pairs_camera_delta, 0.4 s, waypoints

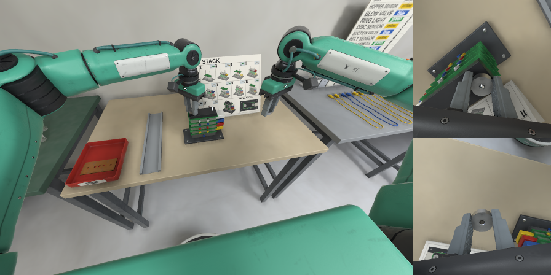R 226 -98 511, 0 68 73, -82 42 -39, 26. L -61 -112 574, 0 68 73, -80 -45 41, 26. Base. Camera 498, 0 -68 -73

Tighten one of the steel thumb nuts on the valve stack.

R: position x=+0 y=+0 z=+0 grip=-26 | L: position x=+3 y=-1 z=+0 rotation rx=+0.0 ry=+36.4 rz=+38.6 grip=-26 | base forward=+0 left=+0 turn_left=+0.0
